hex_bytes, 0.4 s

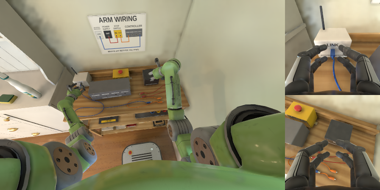R 89 532 520, -24 78 57, 89 -7 46, 18, tips 18 -18 145, 18 16 145, -18 17 145, -18 -16 145. L -562 672 522, -14 31 94, 99 4 13, 28, tips 18 23 147, 18 -22 147, -18 -22 146, -18 22 147. Base. Camera 739, 0 85 53, 100 0 0

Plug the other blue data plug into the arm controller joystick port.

5346BD81287952E330D298007E681880083B81D80083781D8007C681D9FA83C671800800800C618008008008008008008008288068007C6805800800800
